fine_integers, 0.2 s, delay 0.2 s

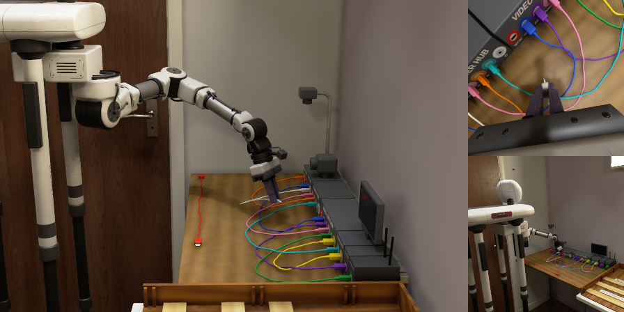R 762 51 83, 30 -19 -94, -53 -84 0, 12. Base. Camera 590 -1668 728, 2 96 -28, 100 -2 1
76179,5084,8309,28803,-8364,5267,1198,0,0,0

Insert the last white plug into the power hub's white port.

80498,6341,8038,30264,-3799,5504,0,11,3,-2
